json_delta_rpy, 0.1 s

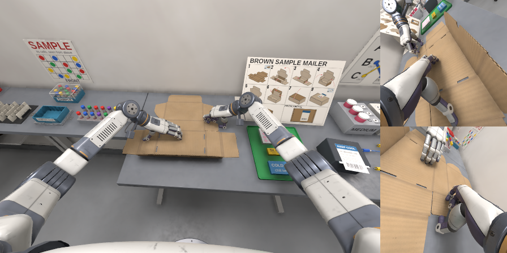R 652 -83 1, 4 12 -99, 28 95 13, 29, tips 15 17 107, 16 77 107, 6 44 74, -10 40 66, -22 39 60. L 550 158 -3, 2 -2 -100, -11 99 -2, 96, tips 15 37 105, 21 -130 107, 4 -131 108, -13 -131 104, -30 -124 85. Base. Head 3 50. Camera 124 4 619, 64 4 -77, 6 -100 0

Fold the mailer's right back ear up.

{"right": {"position": {"x": -0.4, "y": 1.9, "z": -0.2}}}
